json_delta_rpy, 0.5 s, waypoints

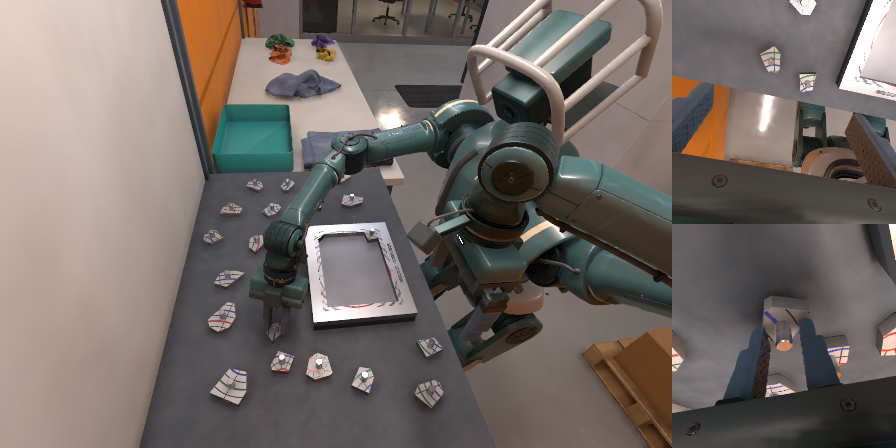R 542 157 34, 12 32 -94, -94 34 0, 26. L 285 304 325, 0 0 -100, 0 -100 0, 110. Base. Camera 502 551 693, -14 -72 -68, -99 13 6

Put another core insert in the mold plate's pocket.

{"right": {"position": {"x": -1.0, "y": -1.0, "z": -1.2}}, "left": {"position": {"x": -0.1, "y": 0.0, "z": 0.0}}}
